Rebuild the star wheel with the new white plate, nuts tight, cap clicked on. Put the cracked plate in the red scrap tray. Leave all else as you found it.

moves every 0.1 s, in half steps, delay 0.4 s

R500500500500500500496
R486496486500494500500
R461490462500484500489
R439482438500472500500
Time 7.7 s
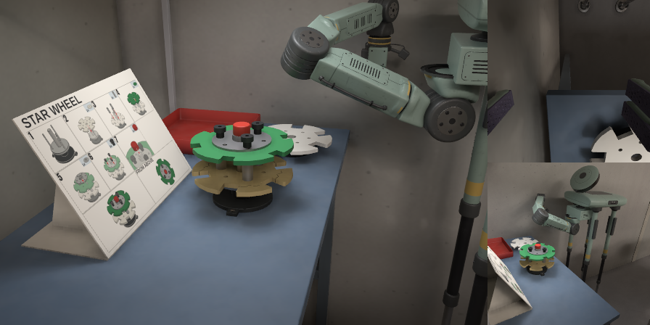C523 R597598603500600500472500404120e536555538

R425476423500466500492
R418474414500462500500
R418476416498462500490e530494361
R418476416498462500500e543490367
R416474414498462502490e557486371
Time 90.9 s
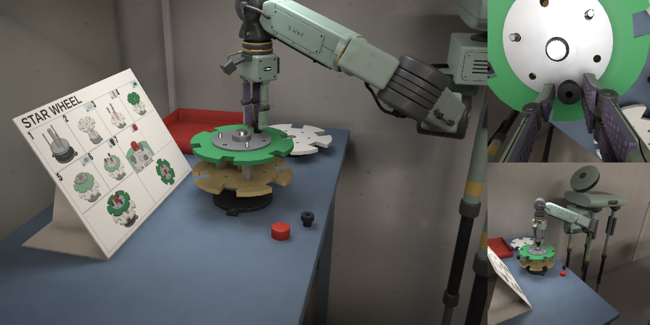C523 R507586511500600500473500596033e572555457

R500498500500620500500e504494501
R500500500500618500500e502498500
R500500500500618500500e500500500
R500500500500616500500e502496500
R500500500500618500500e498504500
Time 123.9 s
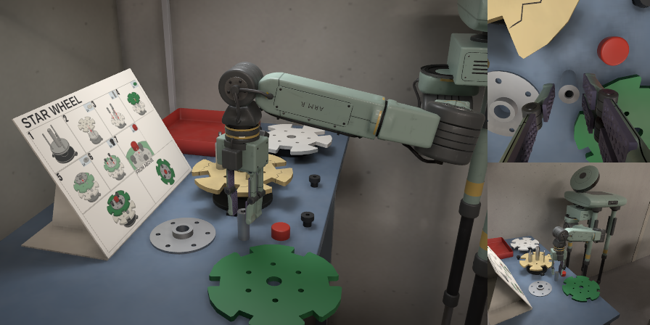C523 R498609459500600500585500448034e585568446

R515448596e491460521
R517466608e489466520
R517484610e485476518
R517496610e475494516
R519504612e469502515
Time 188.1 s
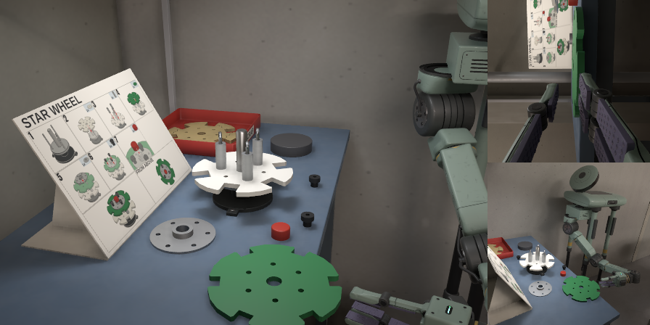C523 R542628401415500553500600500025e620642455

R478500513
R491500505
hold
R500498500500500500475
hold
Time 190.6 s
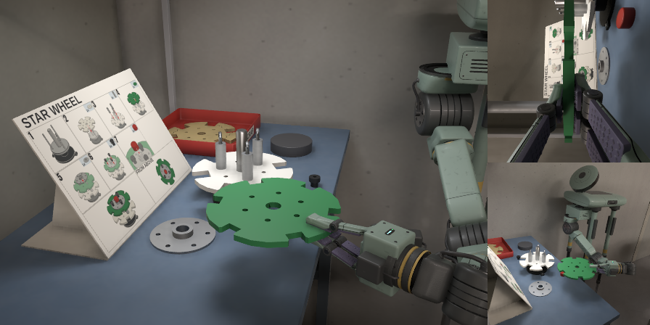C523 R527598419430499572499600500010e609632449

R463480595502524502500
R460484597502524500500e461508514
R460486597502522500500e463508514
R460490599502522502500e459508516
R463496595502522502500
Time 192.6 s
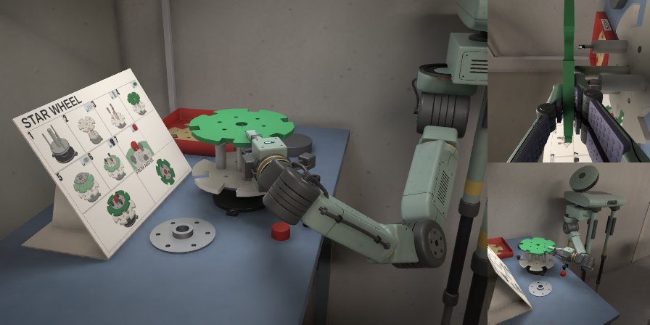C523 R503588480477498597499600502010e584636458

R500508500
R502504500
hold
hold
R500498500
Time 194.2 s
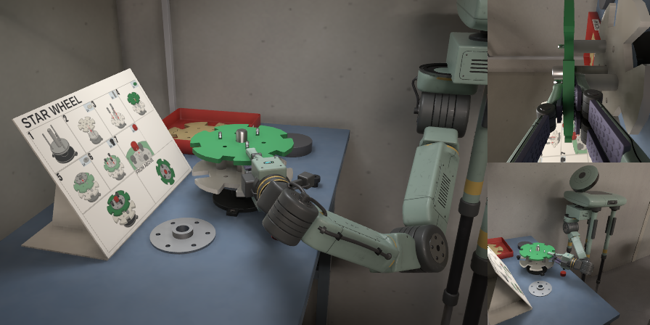C523 R503597480477499597500600501010e587640460

hold
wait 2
R507500469
R514500437496500499503
R515502429483500503500
R505504440467502507506
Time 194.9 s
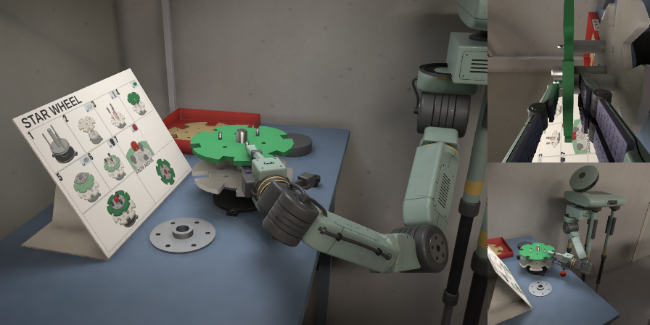C523 R503597480477498597499600502024e587640460

R484510457454504509500e493408454
R463516476448504510503e498392451
R452520486446506510500e494388463
R449522492444508509504e486392475
R446522498442510509500e471406491
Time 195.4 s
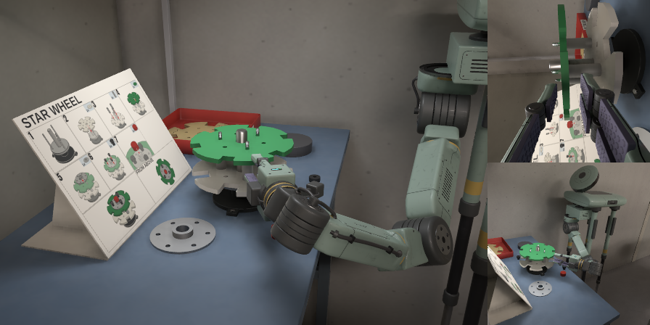C523 R506597466477510597497599489030e586630454

R445522500442512509504e463422504
R445520502442514507500
R447520502443516505503
R447522504445518503500
R447522504445520502504
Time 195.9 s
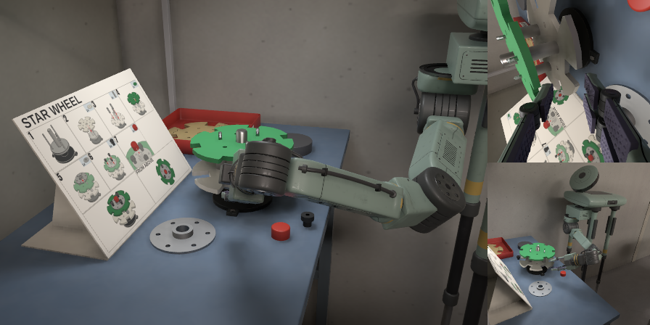C523 R492603462482557580484579440038e579598447

R449524502445520500500
R451526502446522498504e451454539
R453530503446522496500e453462541
R457534501448522496500e460474538
R471536502458518495500
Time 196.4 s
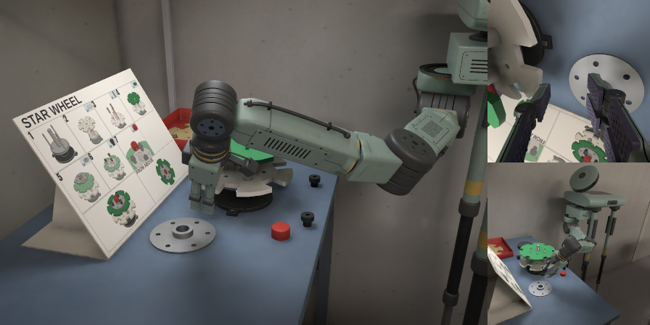C523 R478609462491589544469540414047e565584455

R484532501470514495500
R494520499486508498500
R498508500
hold
hold
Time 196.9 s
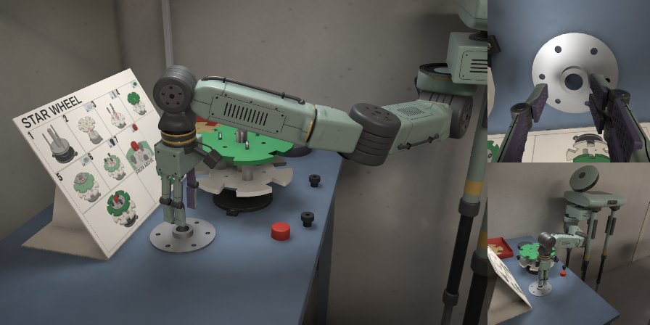C523 R468616463499600506454505412051e556578463

hold
R500516498
R501530496
R500530498
R500520500
R500510500
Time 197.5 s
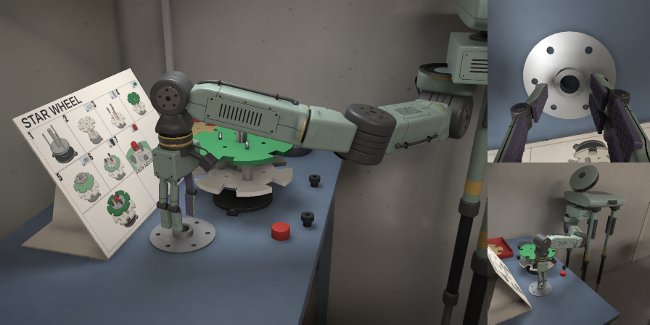C523 R467619462500600500451500413051e556579463

hold
hold
R500500500498500500483
hold
R500500502500500500500
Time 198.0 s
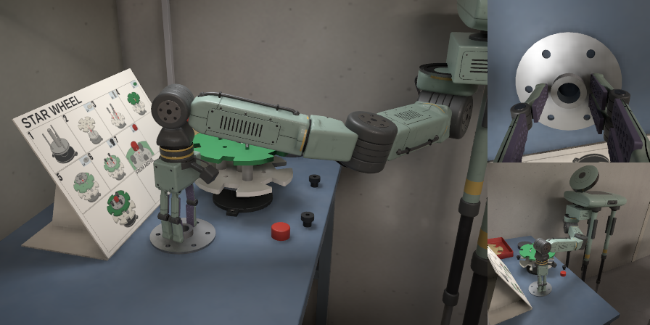C523 R468625462500600500451500413051e556582463

hold
R500500500
hold
R500500500500500500492
hold
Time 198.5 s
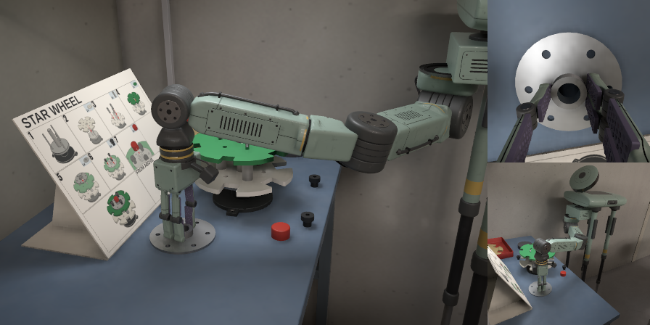C523 R468625462500600500451500413041e556582463

hold
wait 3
R500466500500502500500
R500430500500504500500
R500400500500508500500e490440523
R500384500500512500500e485430532
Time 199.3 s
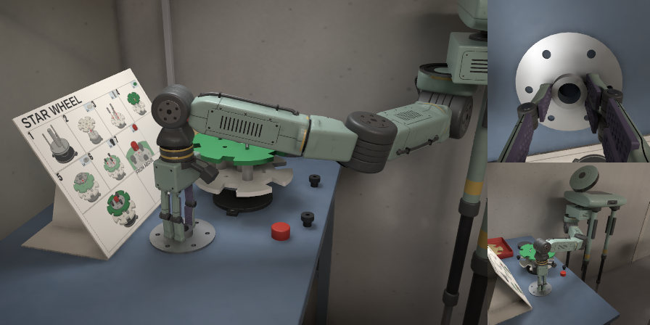C523 R468625462500600500451500413040e556582463

R502374502500512500500e481428542
R505382507500510500500e483434546
R518398525498510500500e498446526
R535414548498512500500e521458497
R554444569500512500500e541474468
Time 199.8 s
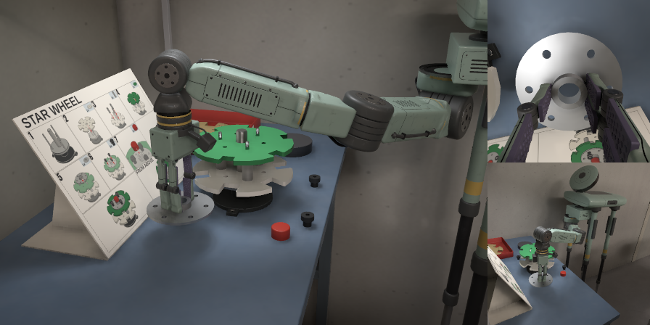C523 R468605462500600500446500416040e554571467

R565464587502512500500e553478458
R572484594500512498500e559474461
R574496597503512496500e549478469
R572506596503510496500e536494475
R567510589502510498500e523504479
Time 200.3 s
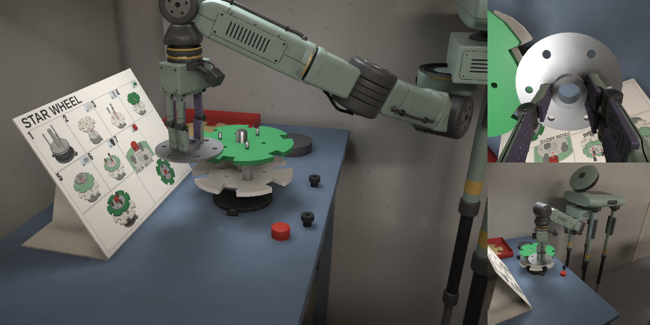C523 R477579474499600499436499423040e560557467

R550514567502508498500e517508484
R530518539502506498500e506510491
R513514518e503508494
R503506505502500498500
hold
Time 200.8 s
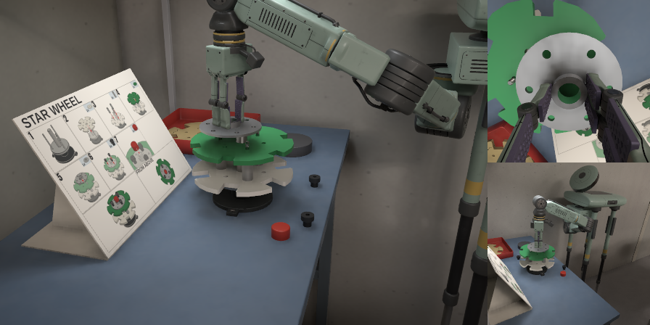C523 R495579499499600498428498430040e569554461

hold
hold
R500502500500502500500
R500508500
R500510500
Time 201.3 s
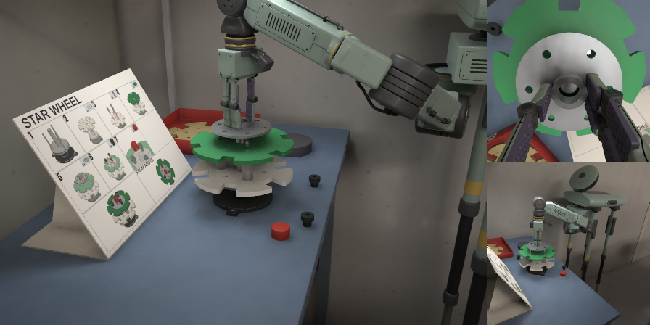C523 R498582503500600500427500431040e570555460

R502510500
R502510500
R500510500
R500510500
R500508500
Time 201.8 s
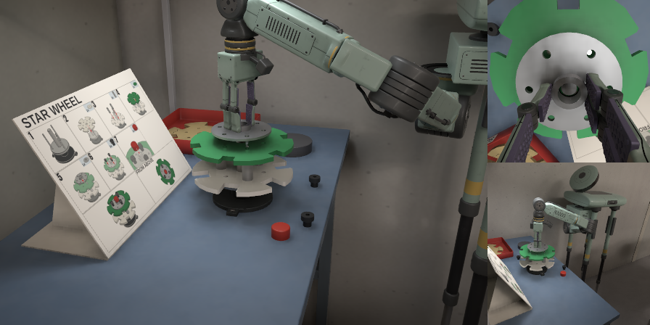C523 R498584503500600500427500432040e570556459

R500504500
hold
hold
R500508500
R500516500
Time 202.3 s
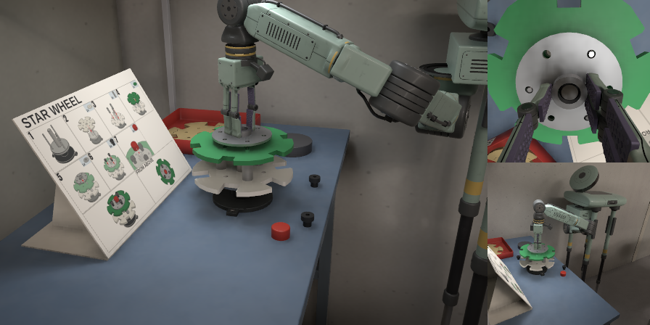C523 R498586503500600500427500432040e570558458

R500514500
R500508500500500500512
hold
hold
hold
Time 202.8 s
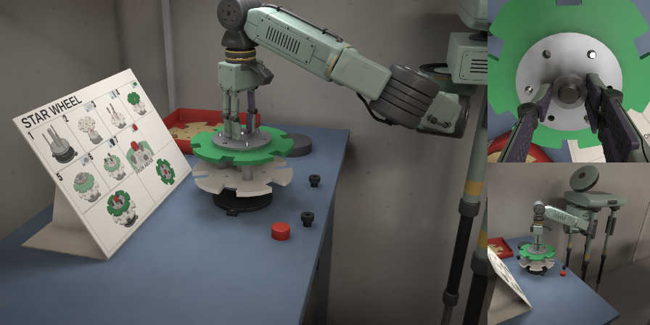C523 R498589503500600500427500432040e570559458

hold
hold
R500476500e501484506
R499452506e500470514
R498452526500496500497e490468523
R496466552500492500495
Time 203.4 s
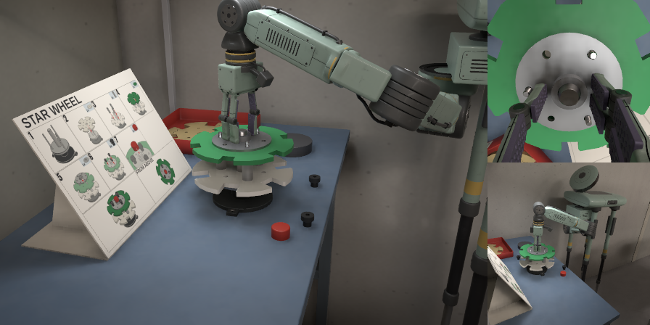C523 R498589503500600500427500432053e570560458

R493480582500490500500
R491490606500488500496e458478548
R491506612500488500500e457480552
R491518610500486500497e455490552
R491540606500486500500e456504546
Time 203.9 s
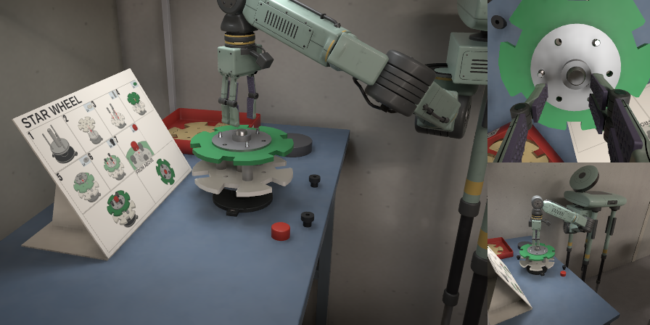C523 R497580510500600500429500429048e565553465

R493562594502486502500e460514536
R495586570502486500497e469528519
R497602544502488500495e477538504
R497608520502488500500e485544490
R499604506502488500500e490544484
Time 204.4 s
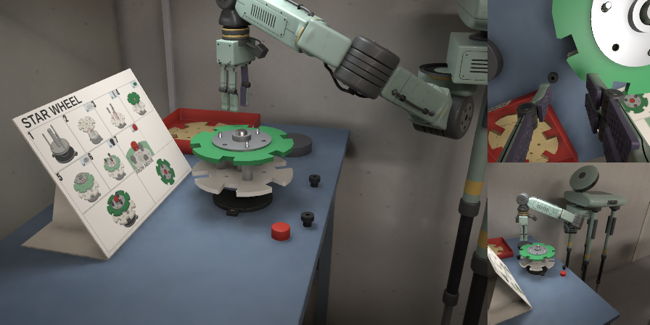C523 R495583537500600499438500422041e555550476

R500578500502492502500
R500554498500494502500
R500526498
hold
hold
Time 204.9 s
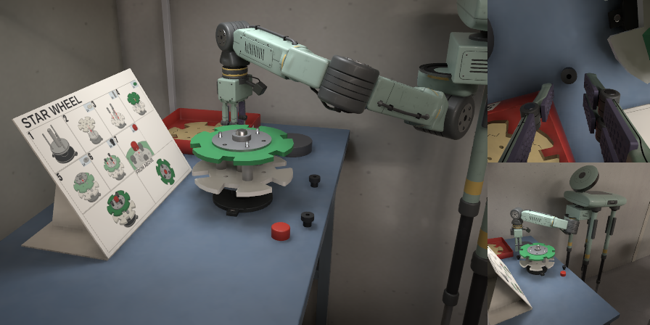C523 R495612548500600500448500414036e549561477

hold
R500516500
R498530500
R498530500
R500522500
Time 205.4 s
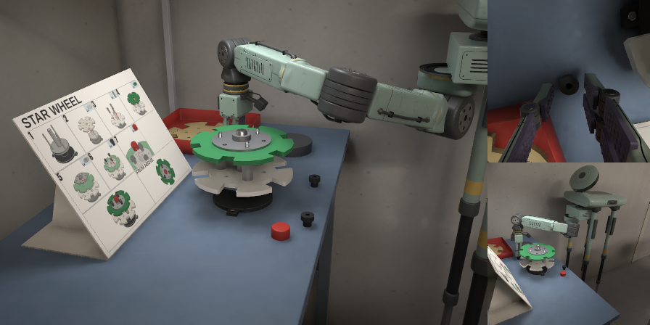C523 R495617548500600499450499413036e549563476

hold
R500504500
hold
R500500500500500500483
hold
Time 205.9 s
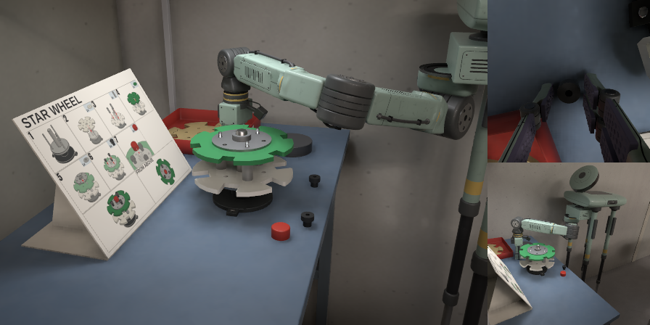C523 R494623548500600499450499413036e548566476

hold
hold
hold
hold
hold
hold
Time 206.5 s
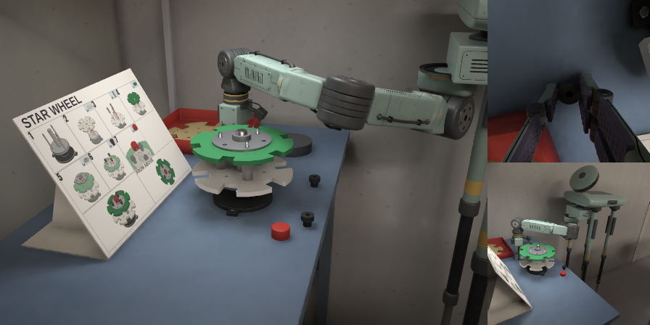C523 R494623548500600499450499413026e548566476

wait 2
R500470498e506480503
R498436498e509464506
R499408492e511458508
R498398486500498498500e513456508
R495404479500484498500e515454508
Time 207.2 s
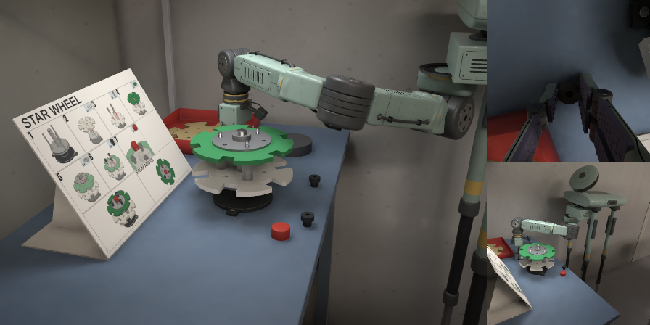C523 R494621548500600499450499413025e548565476

R494414473500464500500e519454505
R493432469500434500500e524454504
R493444467500408500500e518470501
R492452460500394500500e515482496
R491460456500394500500e517482493
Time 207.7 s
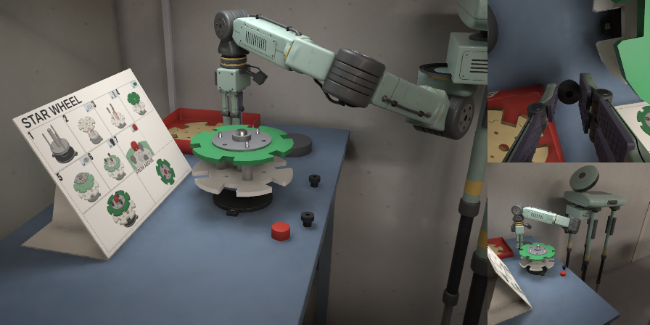C523 R493595544500600500462500407025e553553478

R490468450498394500500e514490490
R488474446498392500500e518488489
R489480444500394500500e518494487
R489482442500394500500e517498484
R489488440500392500500e520490487
